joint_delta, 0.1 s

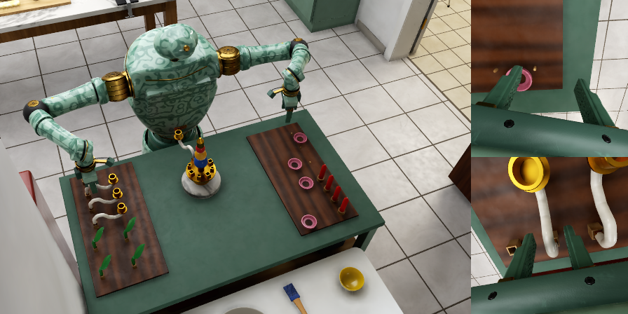R joints 131 83 -108 114 -124 117 -99, 444 -428 71, -1 0 -100, 100 0 -1, 38. L joints 114 87 -78 125 -128 135 -116, 394 398 123, 0 0 -100, -96 27 0, 70. Torso joints 177. Base. Camera 1548 -370 1509, -57 27 -78, 38 92 4

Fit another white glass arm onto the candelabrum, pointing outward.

R492502498504499488508500 B500500500
